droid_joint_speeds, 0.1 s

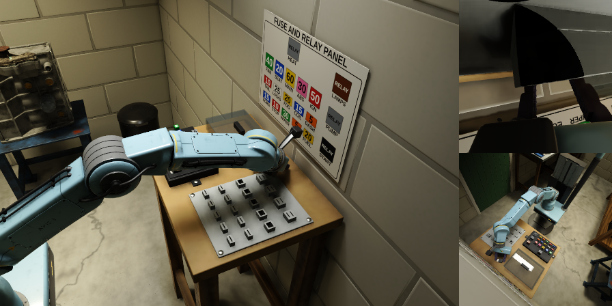R joints 2 55 2 52 21 42 121, 858 47 871, 63 32 -71, -45 89 0, 41. Torso joints 354. Base. Camera 425 -567 1509, 31 71 -63, 92 -40 0

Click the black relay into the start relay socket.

[0.01, 0.01, 0.02, 0.04, 0.02, -0.06, -0.01, 0.43, -0.001, 0.000, 0.000, 0.00]
